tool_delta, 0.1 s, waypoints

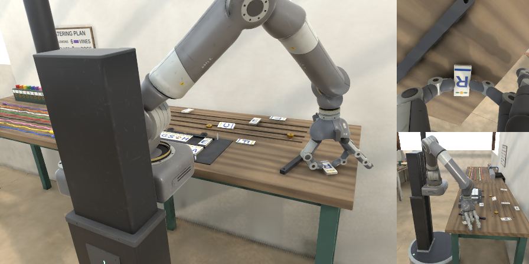R 389 509 870, 7 100 0, 100 -7 3, 27, tips 0 -28 157, 30 117 163, 0 22 159, -30 116 164. Base. Camera 1382, -2 38 92, 100 6 0

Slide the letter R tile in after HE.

R506494473500500501485t500503499i500492505m500495499r500495503 B500500500
